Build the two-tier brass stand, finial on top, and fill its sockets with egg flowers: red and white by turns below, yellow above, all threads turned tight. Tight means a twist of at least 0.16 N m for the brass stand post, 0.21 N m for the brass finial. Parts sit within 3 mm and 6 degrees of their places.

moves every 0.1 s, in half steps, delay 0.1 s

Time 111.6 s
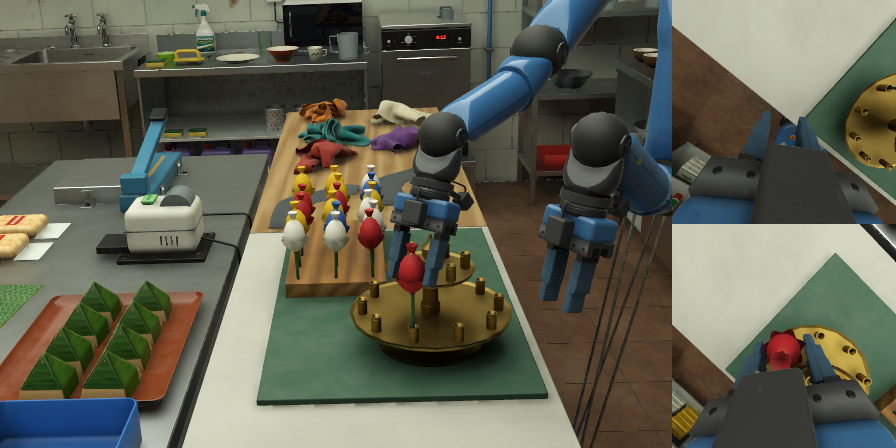C520 R524640571476592470420499560054e588565648 L572634531478597488452500588038e630612593

R497430518
R499420532
R497430557
R497448580497498501500
R493474596
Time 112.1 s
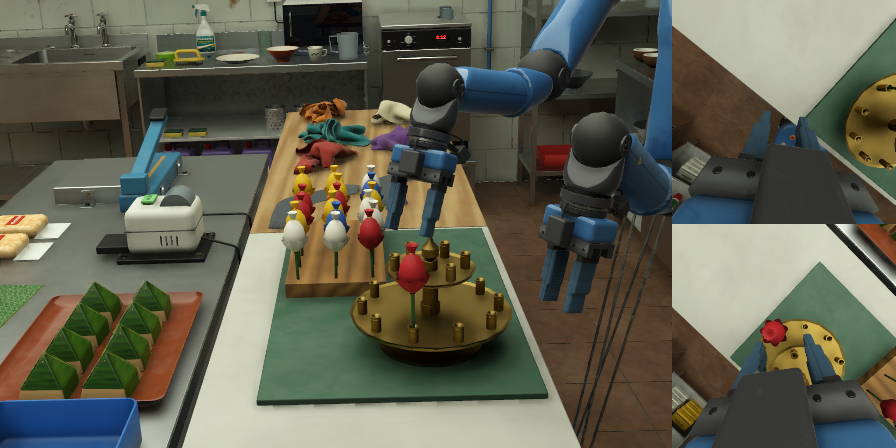C520 R523621581475592469420498560054e591577656 L572634531478597488452500588038e630612593

R492496604
R493512607499500502500
R495518603497498501500
R493520602497498501500
R492520604497498501500
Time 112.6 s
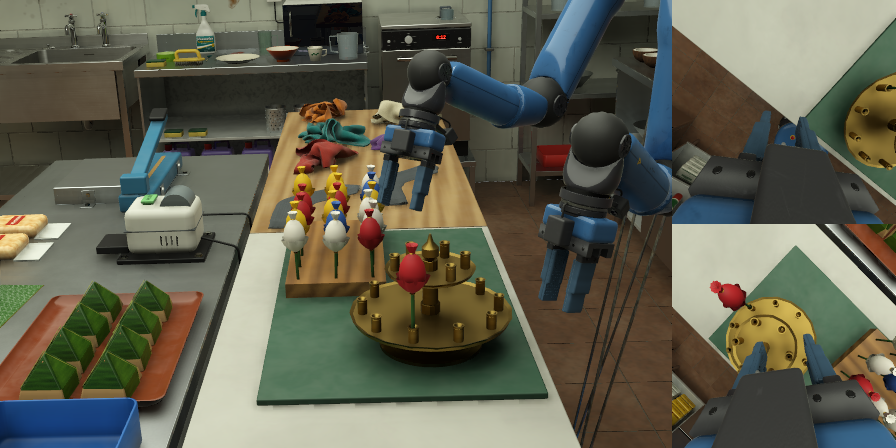C520 R521621609474591466419499559054e595593674 L572634531478597488452500588038e630612593

R494518605497498501500
R492516604
R492518604499500502500
R492518604497498503500
R493516602
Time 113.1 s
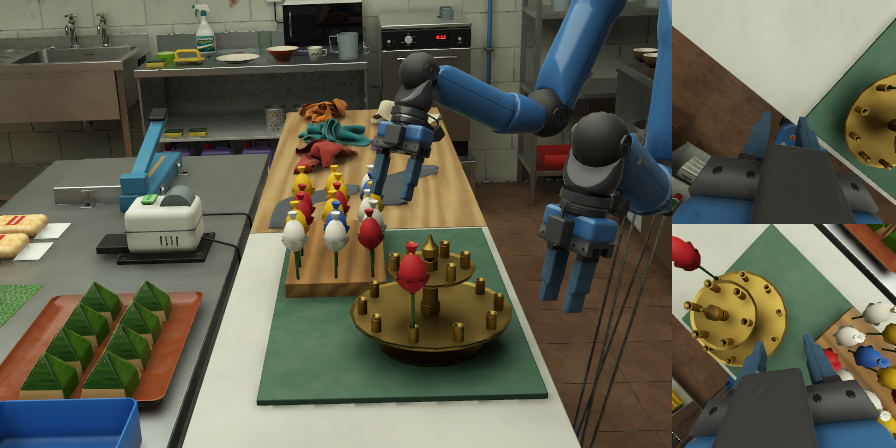C520 R519626638473589464418499558054e601602690 L572634531478597488452500588038e630612593

R493514602497498501500
R493514602497498503500
R495514603
R492512604497498501500
R492512604497498501500
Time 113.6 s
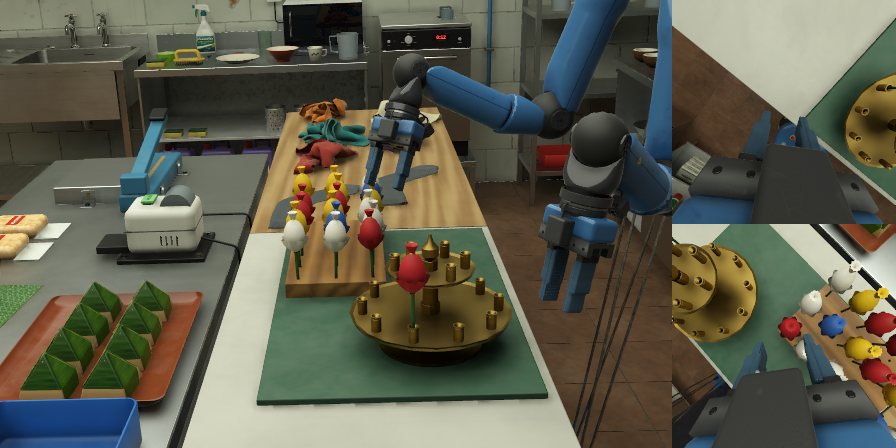C520 R517630666472587460417499556054e607606702 L572634531478597488452500588038e630612593

R492514604497498503500
R493514602497498503500
R495512603497498501500
R494510605497498501500
R492510604497498503500
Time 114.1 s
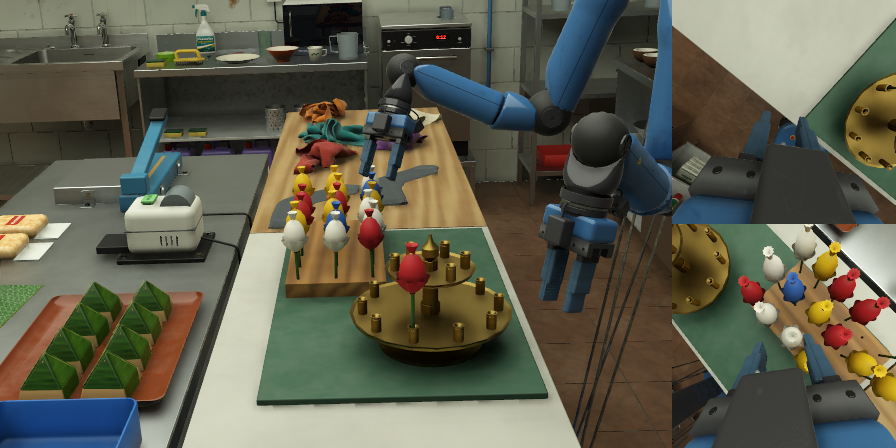C520 R515634695472585456416499554054e608607712 L572634531478597488452500588038e630612593

R493510602497498503500
R493508602496498500500
R493508602496498500500
R493508596497498503500
R496508584
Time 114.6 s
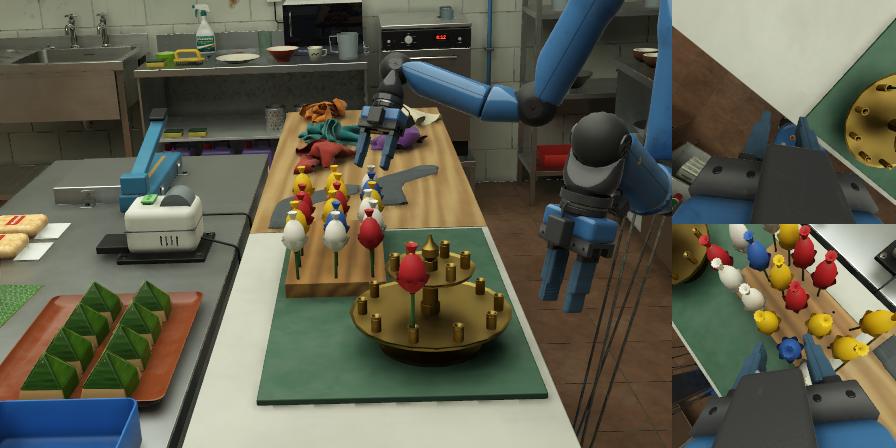C520 R513636724471583452414500552054e604604722 L572634531478597488452500588038e630612593

R496506561499500502500
R496502537
R500500517500500500500
R500500504
R500500500
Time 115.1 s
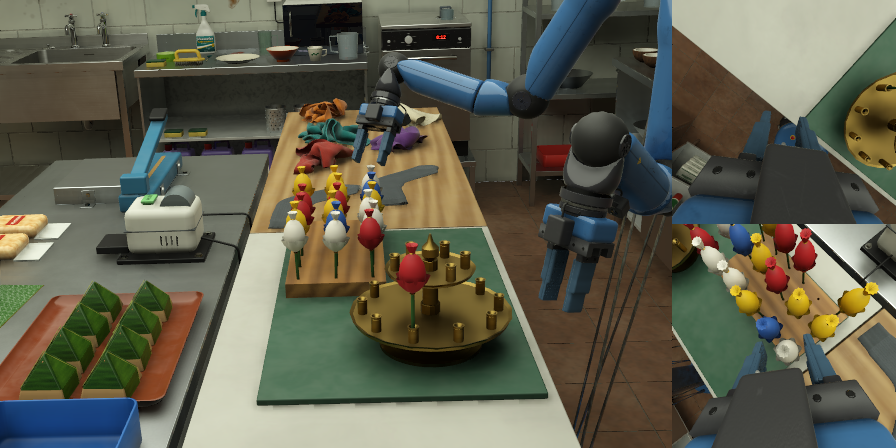C520 R512638736470582450414500551054e600602729 L572634531478597488452500588038e630612593

hold
R500500500
R502516501
R502538501
R502556501
R502564501
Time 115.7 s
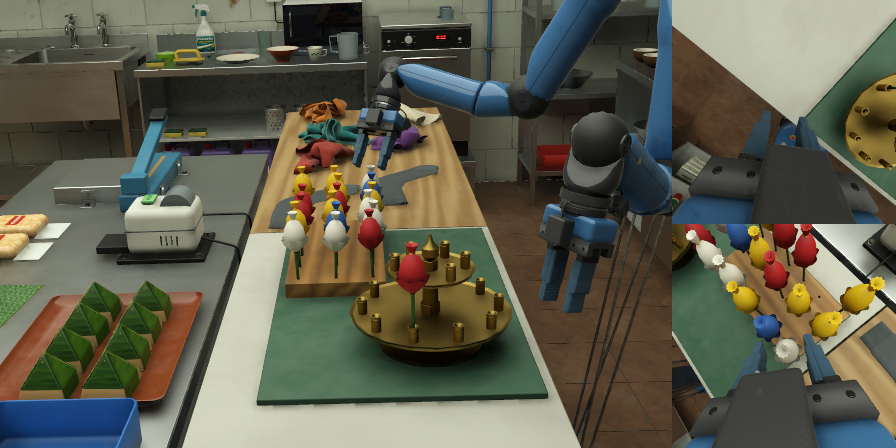C520 R512642736470582451414500551054e601602729 L572634531478597488452500588038e630612593

R502558501
R501544503500500500489
R501526503
R500510500
R500502500
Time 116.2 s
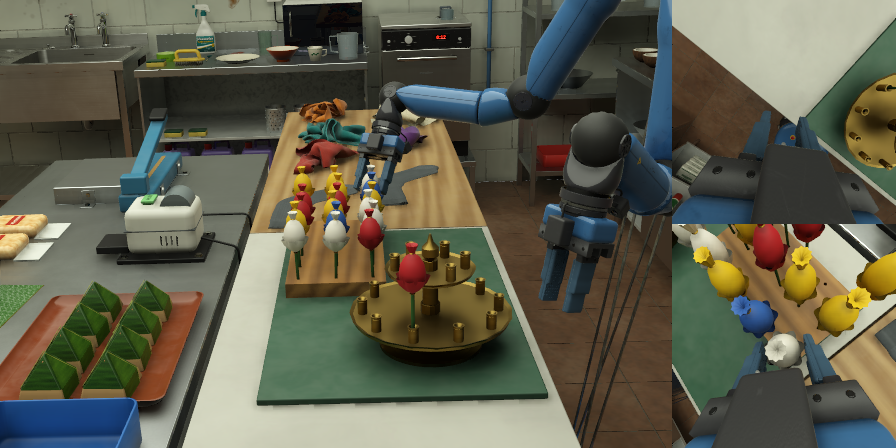C520 R513655736471582450414500551054e601602729 L572634531478597488452500588038e630612593

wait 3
R500500500500500500493
R500500500500500500504
hold
hold
R502474501
